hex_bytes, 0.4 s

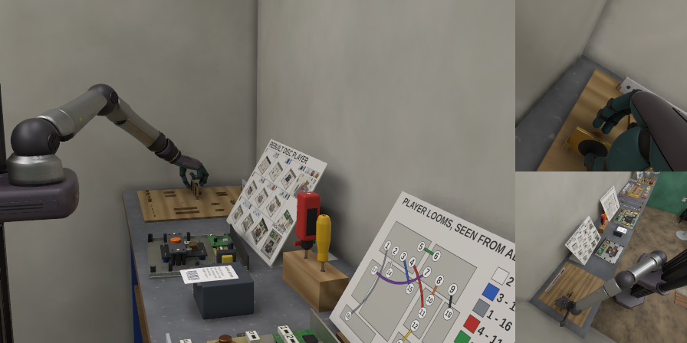R -237 510 2149, 13 97 21, 95 -18 25, 34, tips 15 23 124, 24 71 125, 6 72 125, -10 40 66, -21 39 60. Base. Camera 1368, 0 21 98, 100 -1 0

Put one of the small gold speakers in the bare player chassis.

800800800800800800C557FF84F8007FD7AF7FC8007B0800800800800800800800800800800
